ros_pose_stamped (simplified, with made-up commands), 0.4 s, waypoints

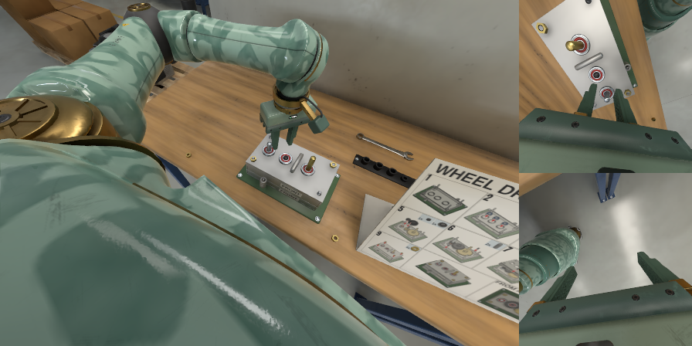R 120 -527 129, 0 -1 -100, 1 -100 1, 110. L 372 188 184, 0 0 -100, -86 51 0, 32. Base. Head 40 60. Camera 106 43 539, 38 32 -87, 64 -77 0
right_pose: {position: {x: 0.1201, y: -0.5265, z: 0.1294}, orientation: {x: 1.000, y: 0.003, z: -0.001, w: 0.004}}
right_gripper: {position: 0.1100}
left_pose: {position: {x: 0.3724, y: 0.1883, z: 0.1839}, orientation: {x: -0.497, y: 0.868, z: 0.001, w: 0.002}}
left_gripper: {position: 0.0315}
base: {forward: 0.0000, left: 0.0000, turn_left: 0.000}
head: {pan: 0.699, tilt: 1.050}

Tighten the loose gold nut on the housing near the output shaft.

right_pose: {position: {x: 0.1202, y: -0.5267, z: 0.1294}, orientation: {x: 1.000, y: 0.003, z: -0.001, w: 0.004}}
left_pose: {position: {x: 0.3997, y: 0.1480, z: 0.1986}, orientation: {x: -0.806, y: 0.592, z: -0.001, w: 0.001}}
